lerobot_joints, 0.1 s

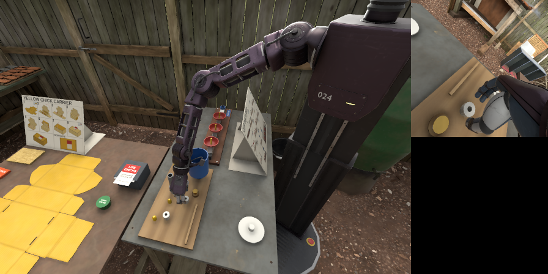R joints 48 54 -99 66 -73 13 144, 441 -323 67, -12 -7 -99, 85 50 -14, 38, tips 13 14 104, 20 65 106, 5 64 105, -8 33 55, -18 33 50. Torso joints 850. Base. Camera 685 55 758, -54 -54 -65, -69 72 -3
{"j1.pos": 47.6, "j2.pos": 53.7, "j3.pos": -99.2, "j4.pos": 66.0, "j5.pos": -73.2, "j6.pos": 13.3, "j7.pos": 144.4, "grip.pos": 48, "thumb_x.pos": 12.9, "thumb_y.pos": 13.7, "thumb_z.pos": 104.1, "index_x.pos": 19.9, "index_y.pos": 64.8, "index_z.pos": 105.6, "middle_x.pos": 5.2, "middle_y.pos": 64.4, "middle_z.pos": 105.4, "ring_x.pos": -8.4, "ring_y.pos": 33.4, "ring_z.pos": 55.5, "little_x.pos": -18.1, "little_y.pos": 32.8, "little_z.pos": 50.4, "t1.pos": 849.9, "forward.pos": 0.0, "left.pos": 0.0, "turn_left.pos": 0.0}

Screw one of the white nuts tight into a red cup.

{"j1.pos": 42.5, "j2.pos": 50.6, "j3.pos": -92.9, "j4.pos": 60.1, "j5.pos": -68.3, "j6.pos": 14.9, "j7.pos": 135.7, "grip.pos": 47, "thumb_x.pos": 13.0, "thumb_y.pos": 13.5, "thumb_z.pos": 104.1, "index_x.pos": 19.9, "index_y.pos": 64.9, "index_z.pos": 104.9, "middle_x.pos": 5.2, "middle_y.pos": 64.3, "middle_z.pos": 105.7, "ring_x.pos": -8.4, "ring_y.pos": 33.5, "ring_z.pos": 54.7, "little_x.pos": -17.9, "little_y.pos": 32.8, "little_z.pos": 50.5, "t1.pos": 849.9, "forward.pos": 0.0, "left.pos": 0.0, "turn_left.pos": 0.0}
